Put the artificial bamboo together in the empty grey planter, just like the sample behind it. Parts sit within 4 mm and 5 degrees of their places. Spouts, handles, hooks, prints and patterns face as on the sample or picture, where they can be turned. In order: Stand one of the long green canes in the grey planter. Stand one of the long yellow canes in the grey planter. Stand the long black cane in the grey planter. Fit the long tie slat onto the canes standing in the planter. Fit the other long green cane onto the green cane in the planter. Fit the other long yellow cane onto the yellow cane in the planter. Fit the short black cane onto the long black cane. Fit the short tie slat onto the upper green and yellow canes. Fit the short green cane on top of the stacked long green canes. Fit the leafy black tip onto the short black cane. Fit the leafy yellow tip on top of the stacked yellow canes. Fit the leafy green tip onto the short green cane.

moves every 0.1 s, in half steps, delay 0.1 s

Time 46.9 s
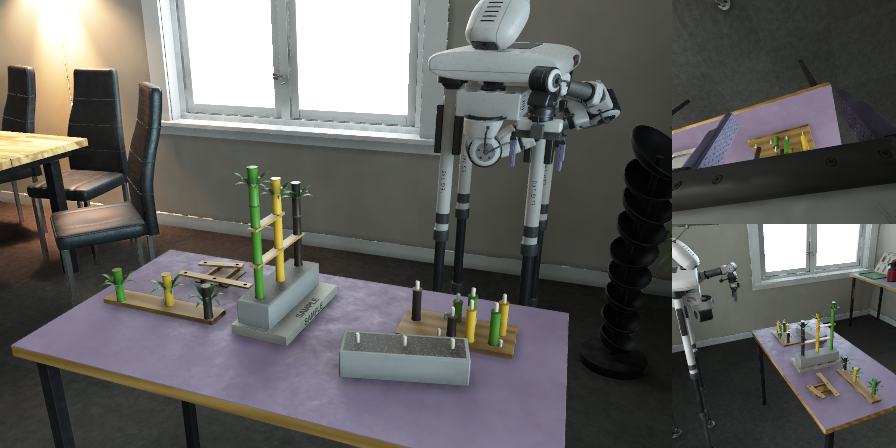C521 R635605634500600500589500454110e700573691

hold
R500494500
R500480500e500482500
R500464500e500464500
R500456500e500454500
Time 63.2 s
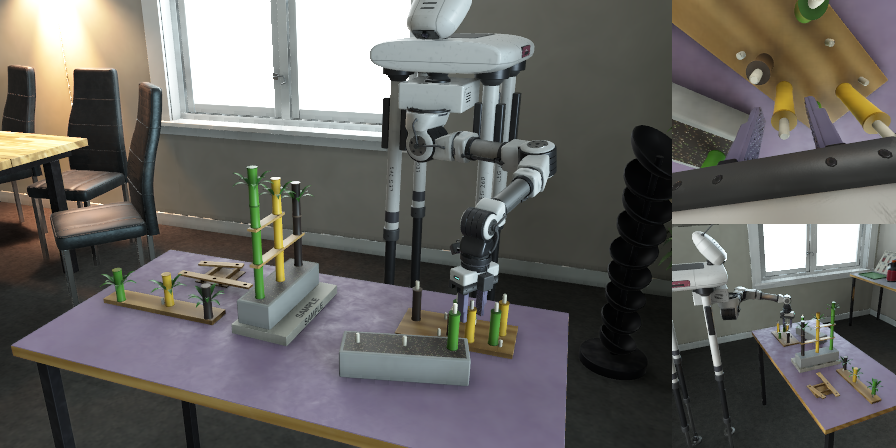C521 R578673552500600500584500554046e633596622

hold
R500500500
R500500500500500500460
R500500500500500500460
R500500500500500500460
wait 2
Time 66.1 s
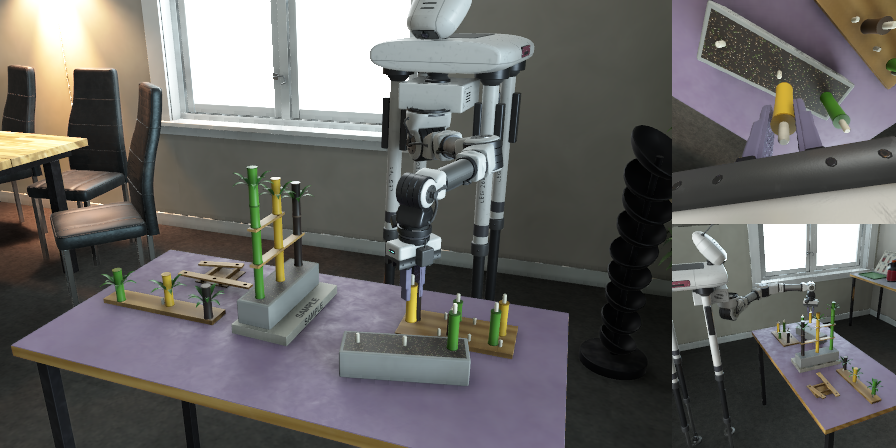C521 R539646526500600500584500554022e591586600

R499504498
hold
hold
R496510505
R491522509
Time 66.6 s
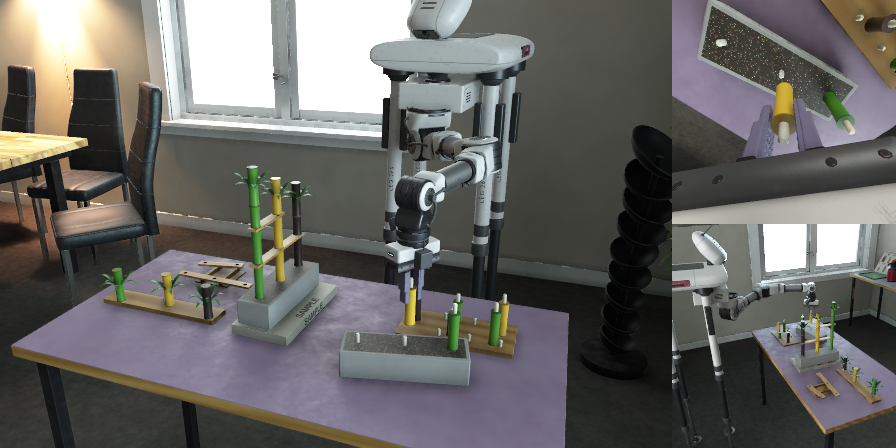C521 R539646525500600500584500554022e590587600

R489536510
R491542509
R496538505
R498532501
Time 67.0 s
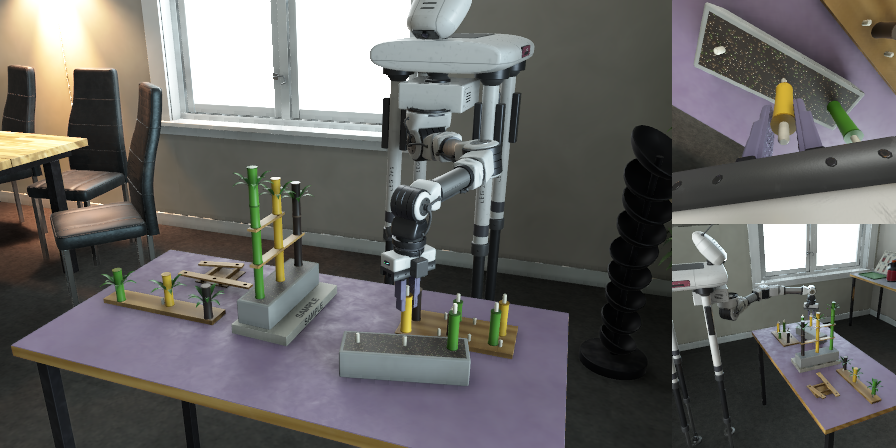C521 R537653527500600500584500554022e591590600

R500530500
R500530500
R500532500
R500536500
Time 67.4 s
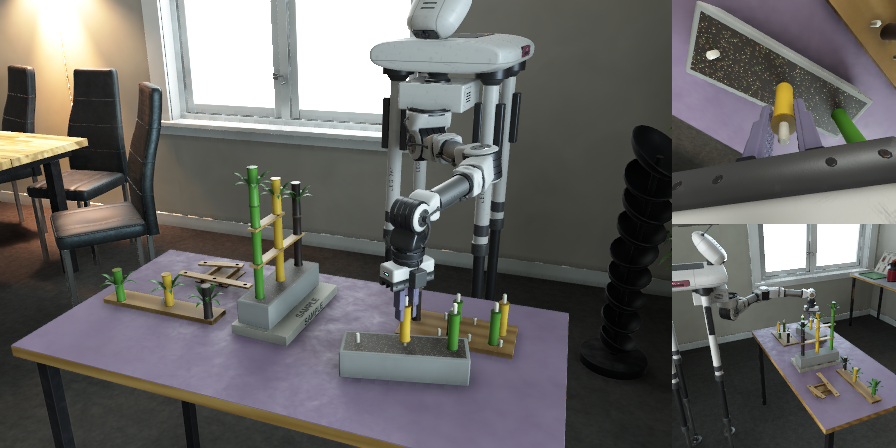C521 R537658527500600500584501554022e591593600

R500534500
R500532500
R500534500502500499500
hold
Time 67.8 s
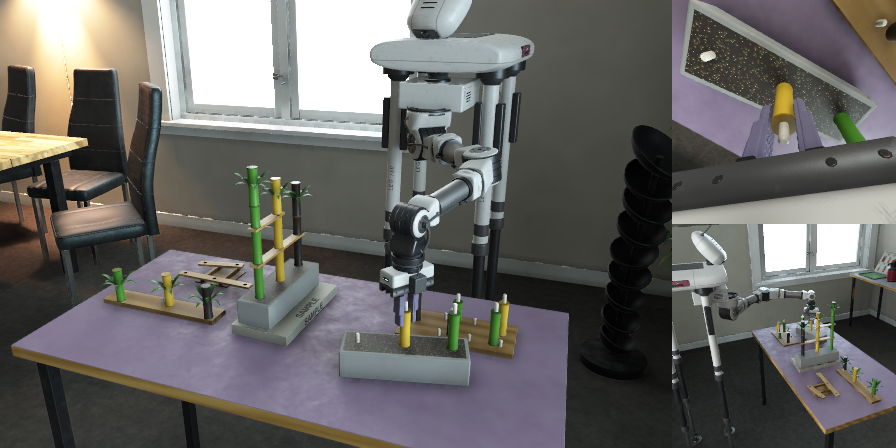C521 R537661527500600499584501554022e590595599

hold
R500526500
R500518500
R500510500500500500500
R500504500500500500524
